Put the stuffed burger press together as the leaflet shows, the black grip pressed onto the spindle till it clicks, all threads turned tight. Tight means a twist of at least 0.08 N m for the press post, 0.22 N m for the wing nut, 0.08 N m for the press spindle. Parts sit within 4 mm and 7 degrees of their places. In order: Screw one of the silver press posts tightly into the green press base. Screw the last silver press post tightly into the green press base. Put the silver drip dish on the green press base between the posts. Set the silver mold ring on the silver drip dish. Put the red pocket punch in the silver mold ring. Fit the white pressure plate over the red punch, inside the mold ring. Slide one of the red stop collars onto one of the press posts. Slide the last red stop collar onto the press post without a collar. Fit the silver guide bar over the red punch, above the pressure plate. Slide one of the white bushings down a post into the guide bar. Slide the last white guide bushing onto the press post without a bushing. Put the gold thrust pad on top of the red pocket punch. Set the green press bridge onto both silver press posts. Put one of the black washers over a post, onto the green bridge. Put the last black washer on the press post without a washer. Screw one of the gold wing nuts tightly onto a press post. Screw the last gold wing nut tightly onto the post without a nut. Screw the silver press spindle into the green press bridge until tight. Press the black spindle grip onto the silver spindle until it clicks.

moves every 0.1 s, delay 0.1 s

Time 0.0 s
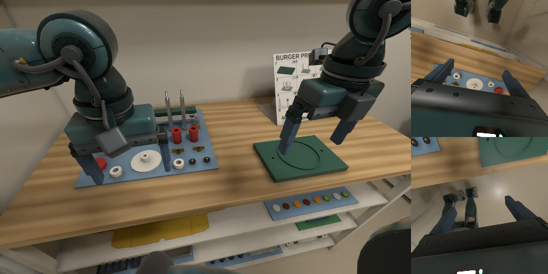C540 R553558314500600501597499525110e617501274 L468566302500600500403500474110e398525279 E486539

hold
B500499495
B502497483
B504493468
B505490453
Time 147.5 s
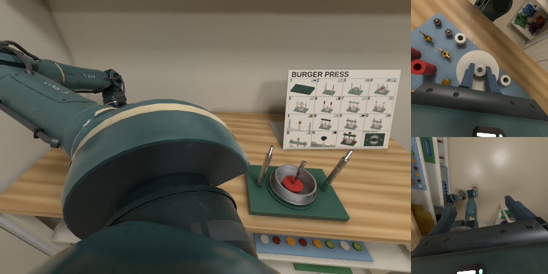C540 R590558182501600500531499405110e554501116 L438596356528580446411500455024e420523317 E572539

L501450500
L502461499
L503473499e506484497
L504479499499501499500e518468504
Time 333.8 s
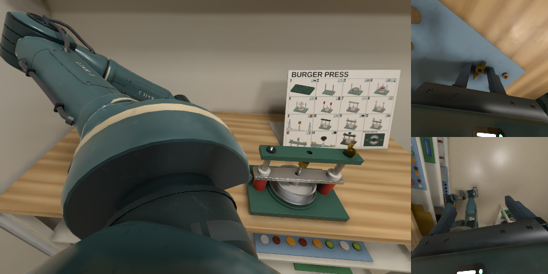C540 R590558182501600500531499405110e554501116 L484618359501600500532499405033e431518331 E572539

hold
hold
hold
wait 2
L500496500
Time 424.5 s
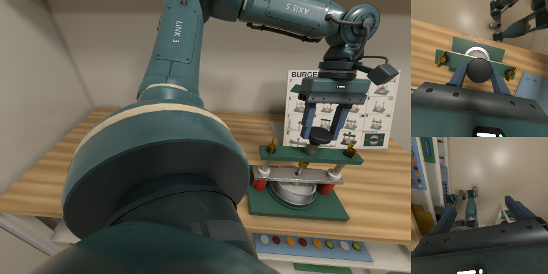C540 R590558182501600500531499405110e554501116 L566564327498596471400500506052e494500350 E572539

L500508500
L500507500
L500504500
hold
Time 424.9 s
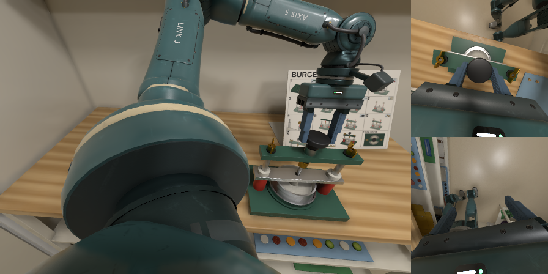C540 R590558182501600500531499405110e554501116 L566567327498596471400500506052e494500350 E572539

hold
L500500500
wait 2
L500503500
L500506500
L500508501
L500511501
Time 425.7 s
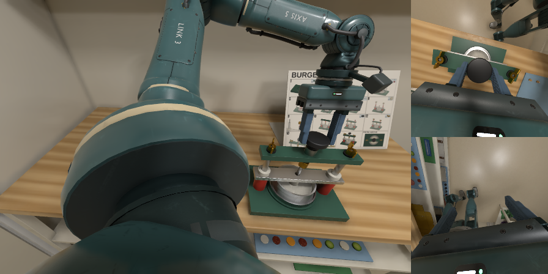C540 R590558182501600500531499405110e554501116 L567568327499596471400500506052e494501351 E572539

L500513501
L500514500
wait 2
L500508500
L500503500
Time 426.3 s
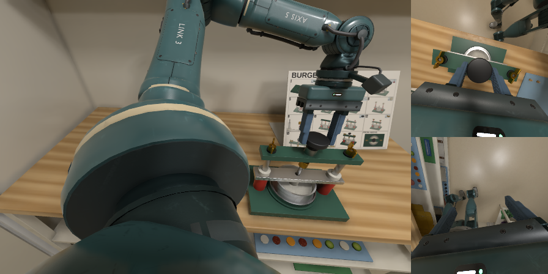C540 R590558182501600500531499405110e555501116 L567568327499596471400500506052e495501351 E572539

L500499500
L500497500
L500496500500500500500
hold
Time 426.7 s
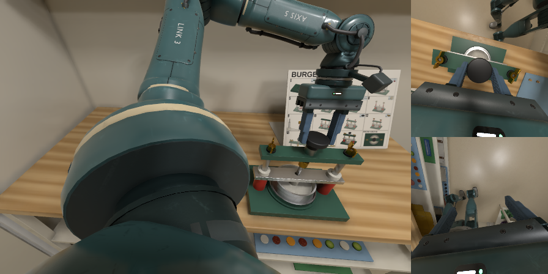C540 R590558182501600500531499405110e554501116 L566568327498596471400500506052e494501350 E572539

hold
L500498500
L500499500
hold
hold
L500500500500500500514
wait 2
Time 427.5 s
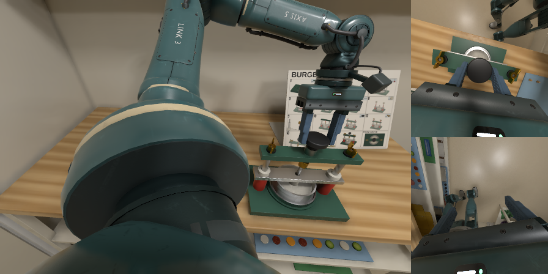C540 R590558182501600500531499405110e554501116 L567568327499596471400500506057e494501351 E572539

hold
hold
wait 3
L500490500
L503481500500500500540
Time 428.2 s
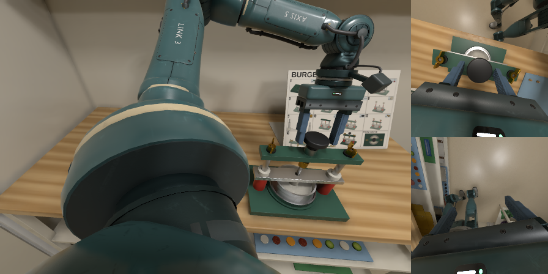C540 R590558182501600500531499405110e554501116 L567568327498596471400500506066e494501351 E572539

L519479498500500500540
L537482495500500500540
L548488493500500500534
L551493492e548503487
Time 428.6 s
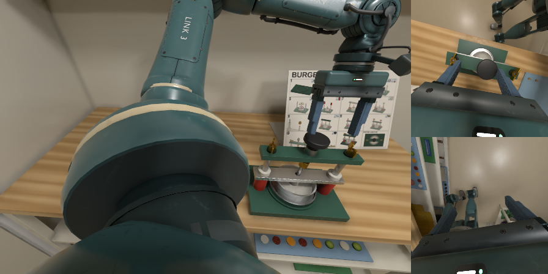C540 R590558182501600500531499405110e554501116 L575560326498596471400500506085e502497347 E572539

L551496492e548515491
L547498494e545514488
L535501496e533509487
L520504497e519506492
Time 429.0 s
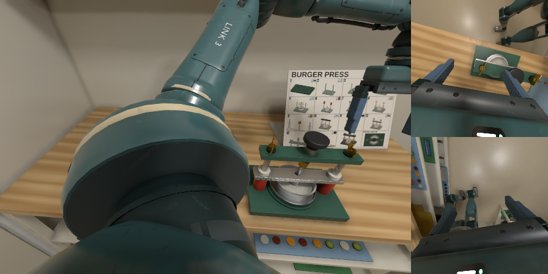C540 R590558182501600500531499405110e554501116 L597557322498596471400500506110e523500341 E572539

L508503499e507503498
hold
hold
L500500500
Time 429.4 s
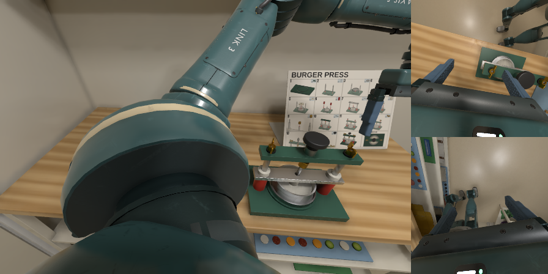C540 R590558182501600500531499405110e554501116 L602558321498596471400500506110e528502339 E572539

hold
hold
hold
hold
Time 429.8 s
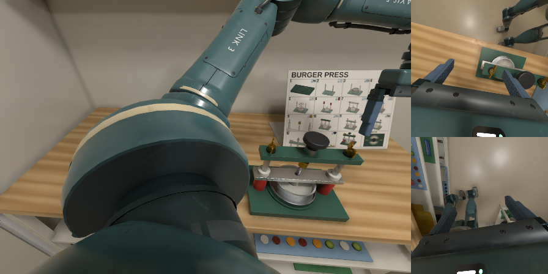C540 R590558182501600500531499405110e554501116 L602558321499596471400500506110e528502339 E572539

hold
hold
hold
hold
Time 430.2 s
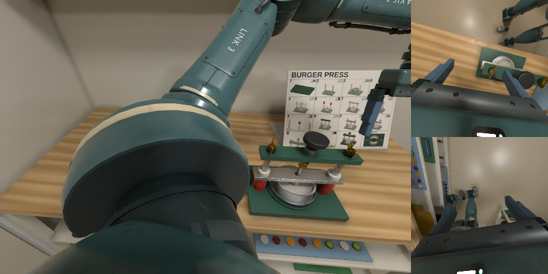C540 R590558182501600500531499405110e554501116 L602558321499596471400500506110e528502339 E572539

done
